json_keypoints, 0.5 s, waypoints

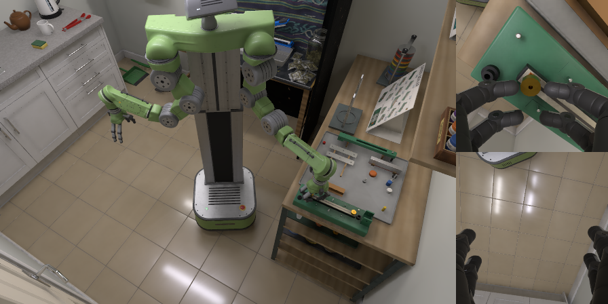R 22 -514 143, 0 0 -100, 95 -31 0, 126, tips 18 -74 147, 18 74 147, -18 74 147, -18 -74 147. L 436 445 77, 0 0 -100, -14 99 0, 25, tips 18 20 130, 18 -21 131, -18 -17 130, -18 17 130. Base. Camera 1136 76 1341, -62 -2 -79, 2 100 -4
{"right": {"points": [21.5, -514.1, 263.2, -47.8, -491.5, 143.1, 91.2, -536.4, 143.3], "thumb": [18.4, -73.9, 146.7], "index": [18.4, 73.7, 146.7], "middle": [-18.4, 73.7, 146.7], "ring": [-18.4, -73.7, 146.7]}, "left": {"points": [436.1, 445.5, 197.4, 433.1, 467.7, 77.4, 439.2, 423.2, 77.5], "thumb": [18.0, 19.6, 130.3], "index": [18.4, -21.4, 130.9], "middle": [-18.4, -16.7, 130.0], "ring": [-18.4, 16.7, 129.7]}, "base": [0.0, 0.0, 0.000]}

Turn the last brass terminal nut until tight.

{"right": {"points": [21.6, -513.9, 263.2, -47.7, -491.4, 143.0, 91.4, -536.3, 143.3], "ring": [-18.4, -73.6, 146.7]}, "left": {"points": [425.1, 458.7, 197.6, 405.3, 465.6, 77.6, 445.1, 451.9, 77.6], "thumb": [18.0, 19.9, 130.3], "index": [18.4, -18.8, 130.8], "middle": [-18.4, -19.1, 130.0], "ring": [-18.4, 18.7, 130.8]}, "base": [0.1, -0.1, 0.000]}
